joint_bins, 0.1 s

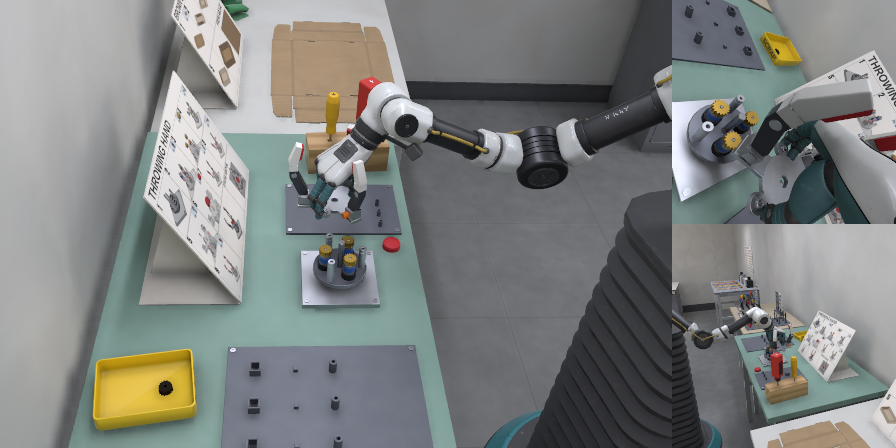R joints 36 22 78 30 -78 -30, 602 -377 128, 6 -14 -99, 92 40 0, 66, tips 14 5 124, 24 93 125, 7 80 125, -10 43 56, -22 42 50. Torso joints 398. Base. Camera 917 653 1013, -22 -72 -66, -97 25 6

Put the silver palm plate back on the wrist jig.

128 120 131 120 126 131 136 128 128 128 128 128 128 128 128 128 128 128 128 128 128 128 128 128 128 128
